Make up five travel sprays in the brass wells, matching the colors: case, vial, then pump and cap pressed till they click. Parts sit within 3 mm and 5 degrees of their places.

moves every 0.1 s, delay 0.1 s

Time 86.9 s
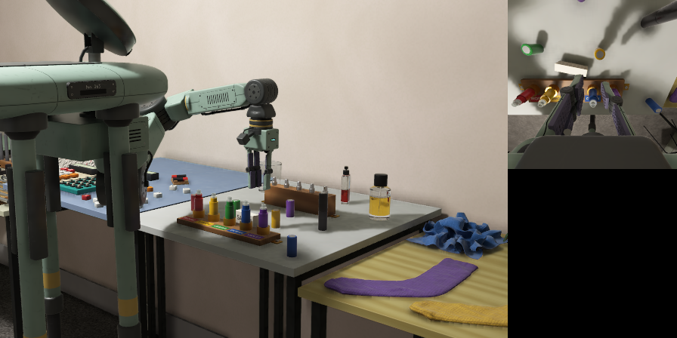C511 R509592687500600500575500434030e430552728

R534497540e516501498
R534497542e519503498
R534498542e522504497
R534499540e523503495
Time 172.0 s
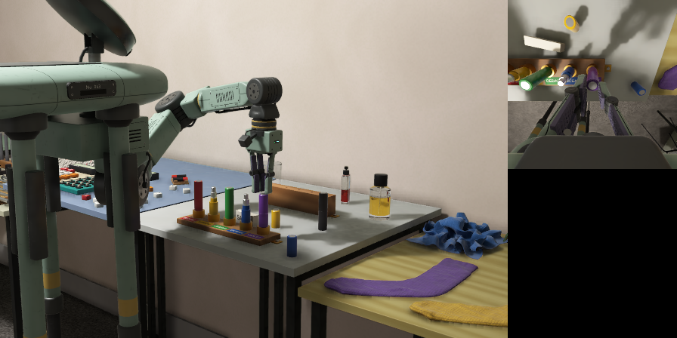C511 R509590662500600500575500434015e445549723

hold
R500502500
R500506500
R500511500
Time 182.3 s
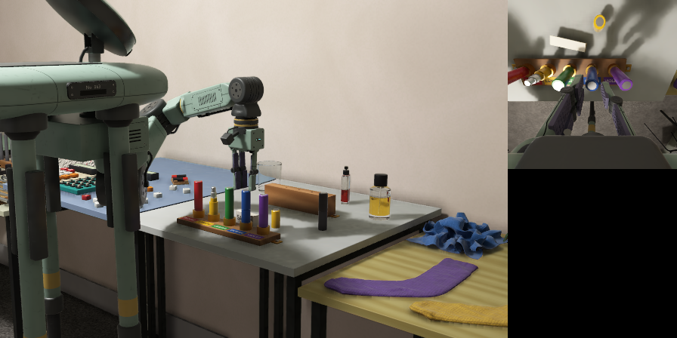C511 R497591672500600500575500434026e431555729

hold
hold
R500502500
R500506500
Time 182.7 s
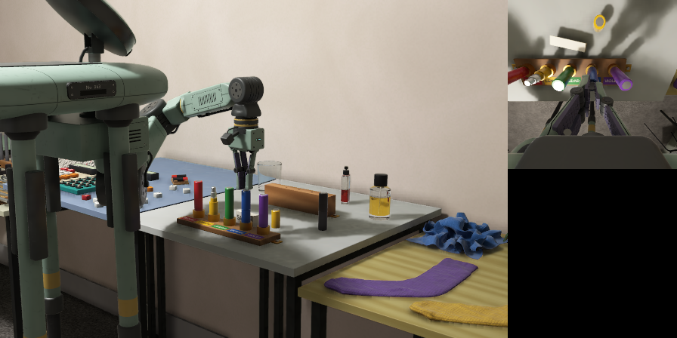C511 R497591672500600500575500434007e431555729

R500510500
R500514500
R500516501
R500516501
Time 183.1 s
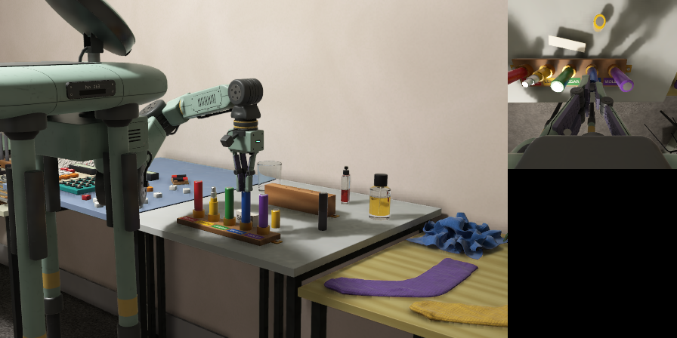C511 R497592672501600500575499434007e431556729

hold
hold
R500506500
R500497500
R500495500
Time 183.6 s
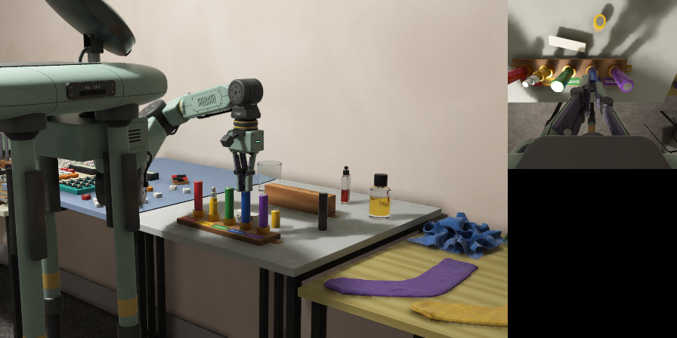C511 R497592672500600500575500434007e431556729

hold
hold
hold
R503493503500500500534
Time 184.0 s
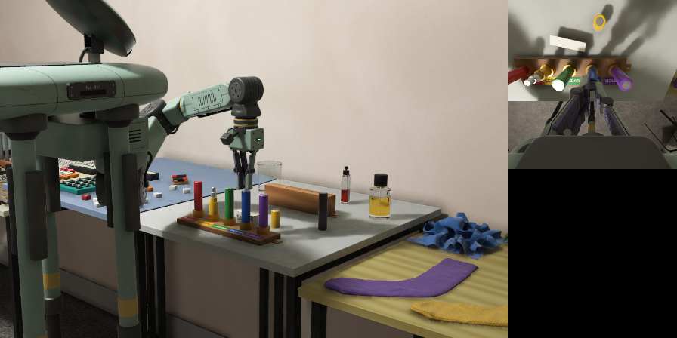C511 R497591672500600500575500434007e431556729

R508488507
R518495515
R528508523
R533520528e507501499
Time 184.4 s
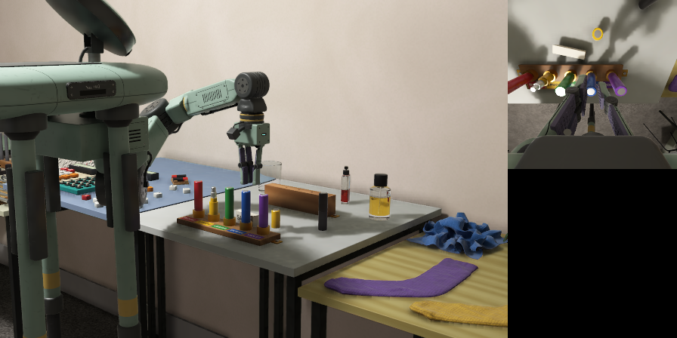C511 R502588677500600500575500434022e433555728

R533527528e504496498
R528529524e506503500
R522530519
R513527511
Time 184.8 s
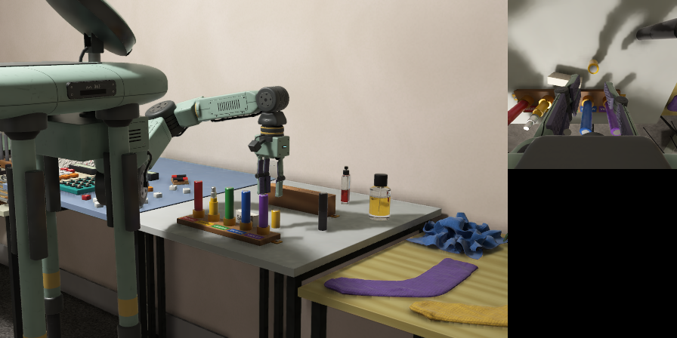C511 R515600688499600500575500434041e436556728

R504518503
R500509500
hold
R500501500
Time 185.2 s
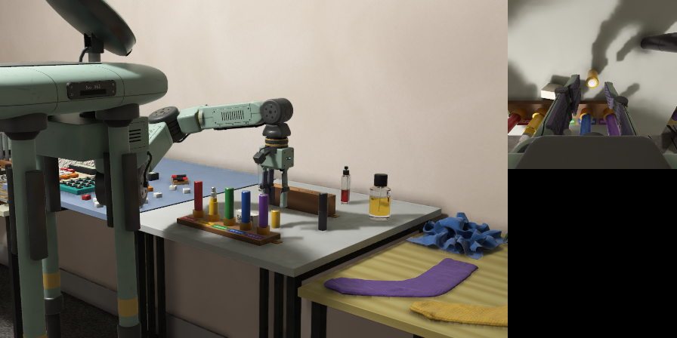C511 R517606690500600500575500434041e438560729

hold
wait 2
R500510500
R500520500
R500523500
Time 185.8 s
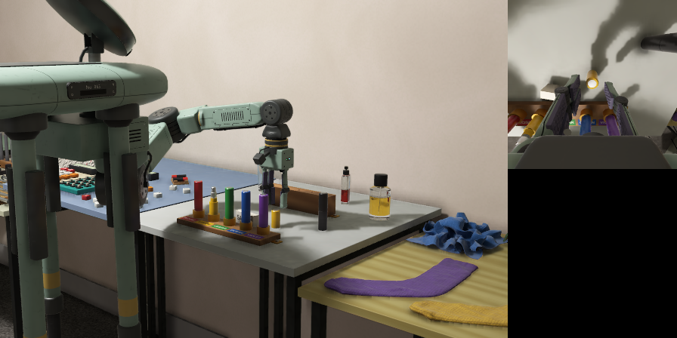C511 R517608690500600500575500434041e437561730

R500519500
R500511500
hold
hold
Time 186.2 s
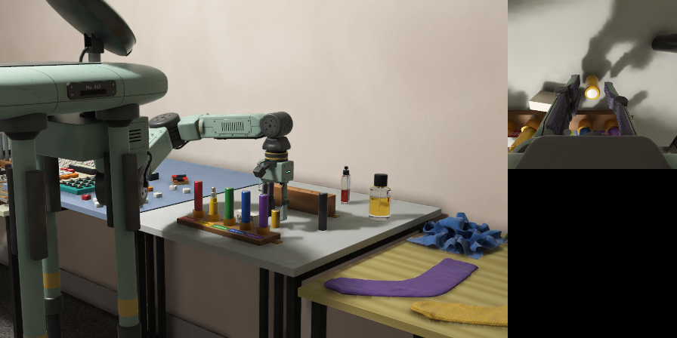C511 R518616690500600500575500434041e437565731

hold
hold
R500500500500500500460
hold
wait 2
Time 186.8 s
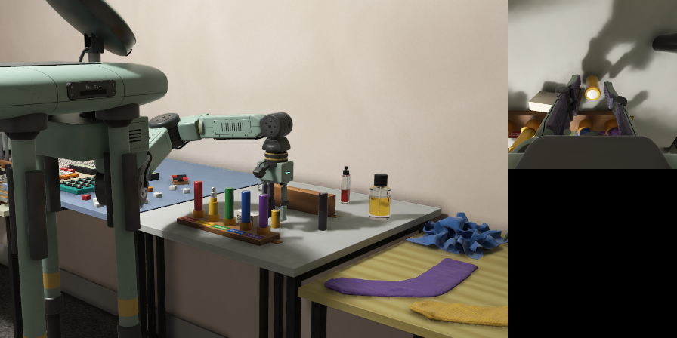C511 R517616690500600500575500434036e437565731

hold
hold
hold
hold
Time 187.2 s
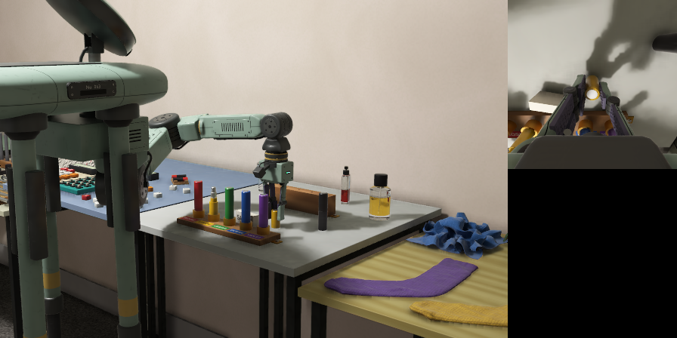C511 R517616690500600500575500434023e437565731

R499495500
R498486500
R491476501
R479467501
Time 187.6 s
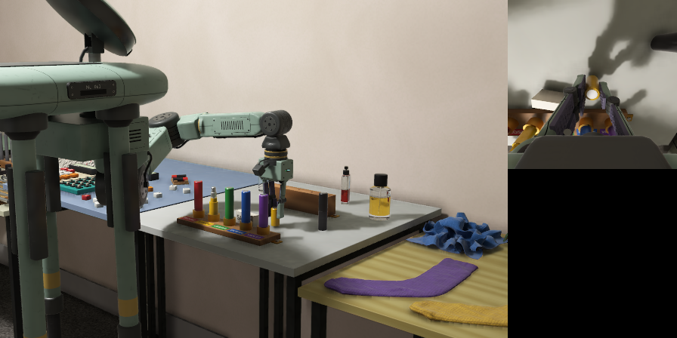C511 R517613690500600500575500434022e437564730

R467463502
R460464503
R455467503
R453469503
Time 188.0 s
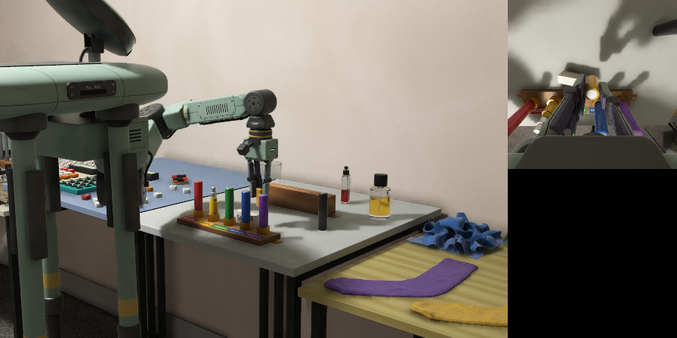C511 R505598691501600500575499434022e425558730

R453471503e454485492
R454473504e451481487
R457480503e457489488
R465490502
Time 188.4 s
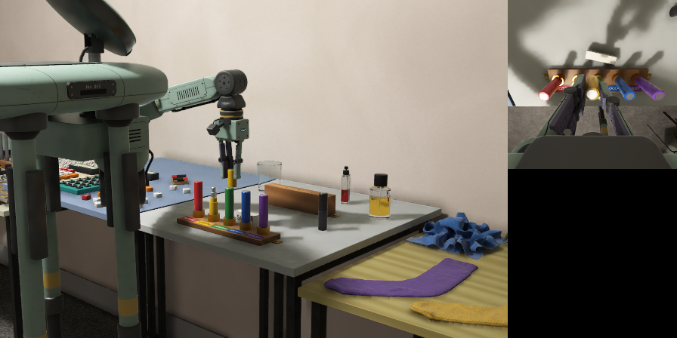C511 R485586692501600500575499434022e406552727

R478501501
R490508501
R498509500
R500505500
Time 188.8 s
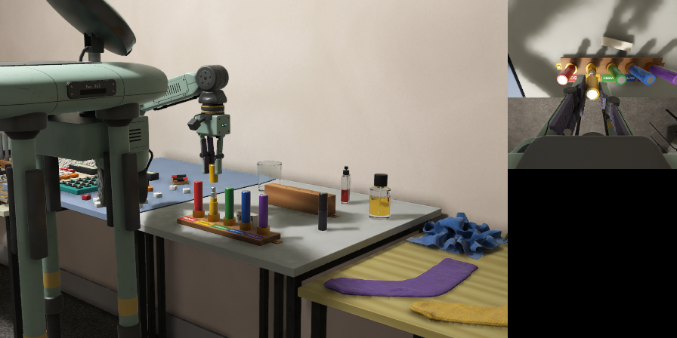C511 R474585693500600500575500434022e395554725

hold
hold
hold
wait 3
R500505500e497497497
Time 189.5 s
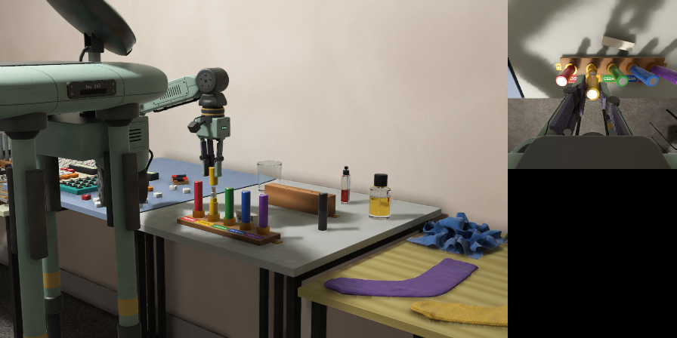C511 R474586693500600500575500434022e395555725

R500510500e493494495
R500515500e491493494
R500518500e492497496
R500517500e496504500
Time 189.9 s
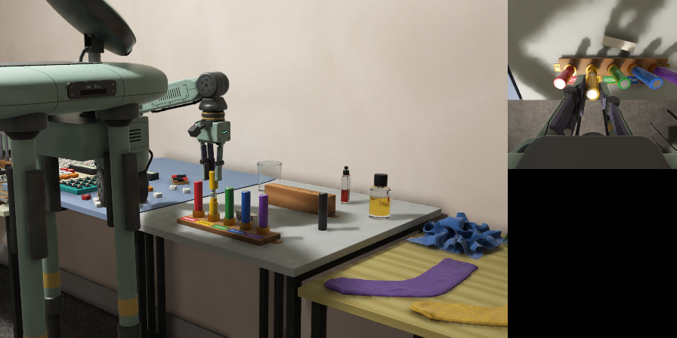C511 R474590693500600500575500434022e393553724

R500514500
R500512500
R500511500
R500506500
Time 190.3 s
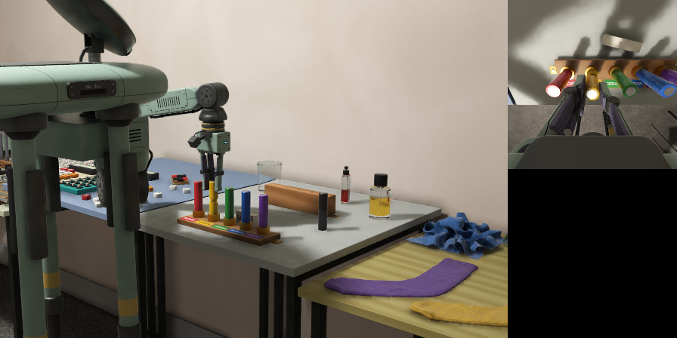C511 R474596693500600500575500434022e392555724

hold
R500501500
hold
R500501500500500500510
hold
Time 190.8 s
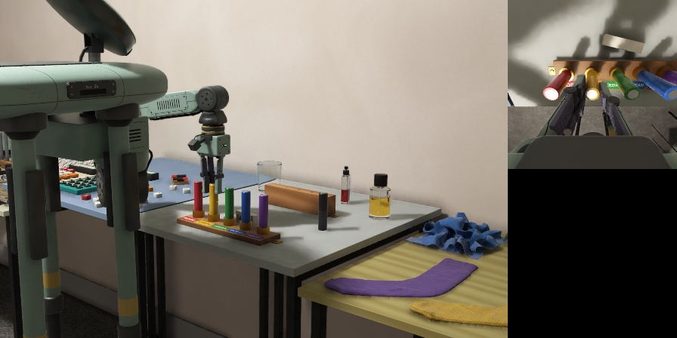C511 R474598693500600500575500434022e392556724

hold
hold
R500498500
R500492500
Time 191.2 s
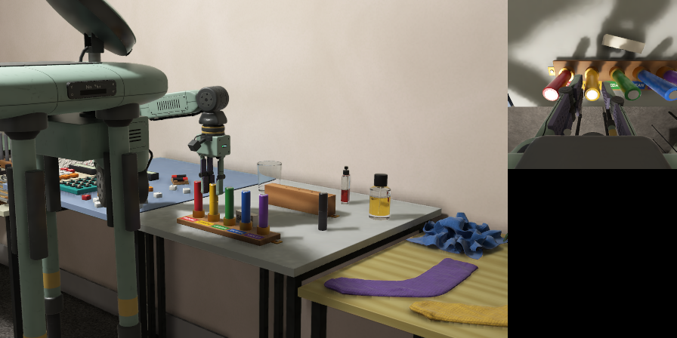C511 R474598693500600500575500434033e392556724

R500485500
R500483500
R500485500
R500490500
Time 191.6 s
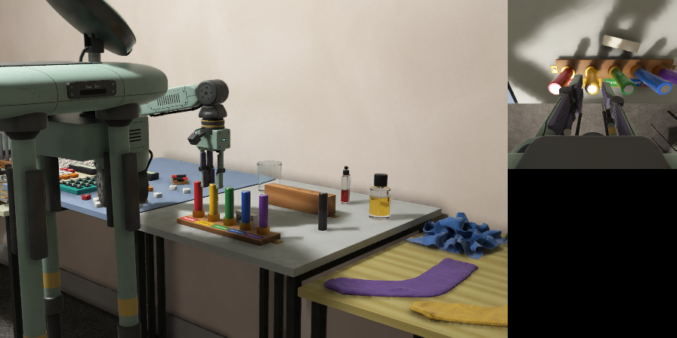C511 R474593693500600500575500434033e392554724

hold
hold
hold
R500500500500500500476
hold
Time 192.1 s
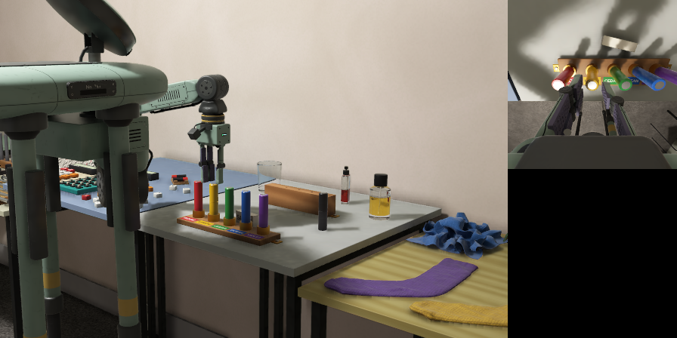C511 R474590693500600500575500434033e393553724

hold
hold
hold
hold
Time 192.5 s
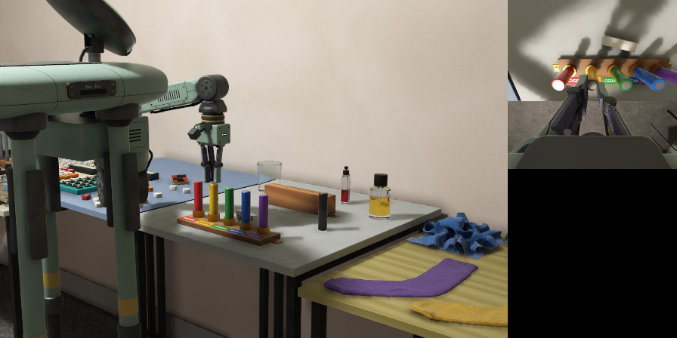C511 R474590693500600500575500434011e393553724

R500503500
R500507501
R500510501
R500514500
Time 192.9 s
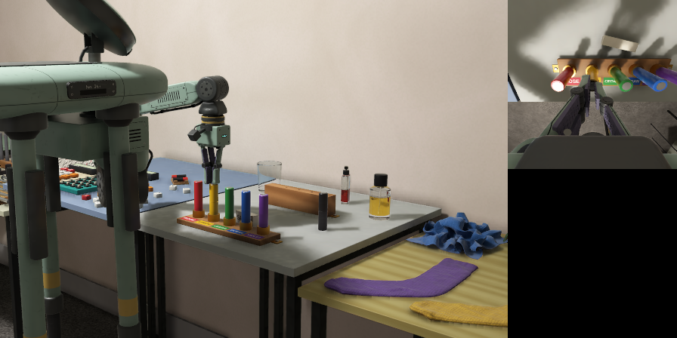C511 R474592693500600500575500434007e392553724

R500516500
R500517500
hold
hold
R500506500e498499499
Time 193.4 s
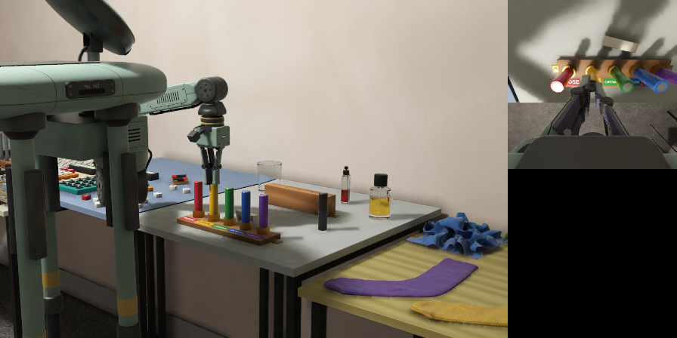C511 R474592693501600500575500434007e392554724

R500497500
R500495500
hold
hold
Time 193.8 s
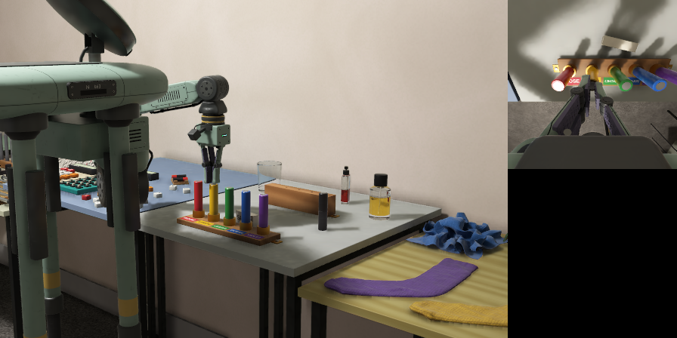C511 R474591693500600500575500434007e392553723

hold
R500490501500500500540
R499479500500500500540
R497472496500500500540
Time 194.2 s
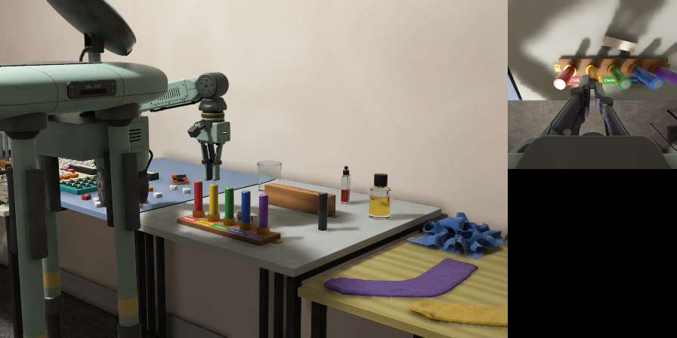C511 R474588693500600500575500434008e392552723

R494468491500500500540
R489471485500500500540e497483490
R486477481500500501534
R486483482500500501500
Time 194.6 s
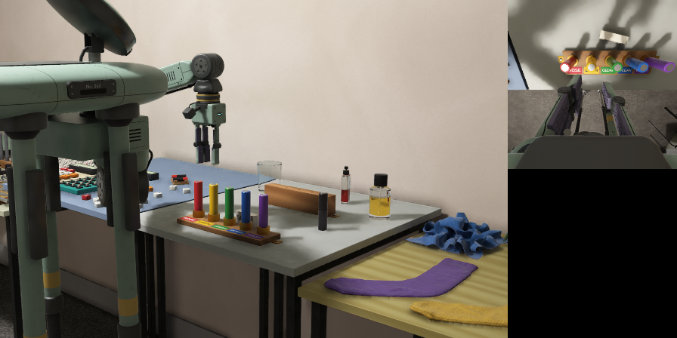C511 R471575688501600500575500434040e392546720

R489488485
R494495491
R498499497
hold
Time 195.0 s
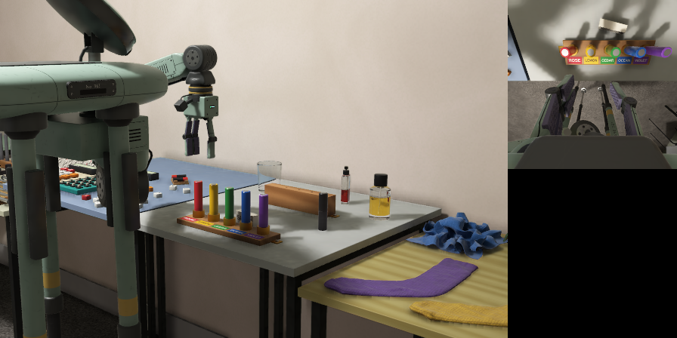C511 R467571682500600500575500434060e391543718

hold
hold
hold
hold
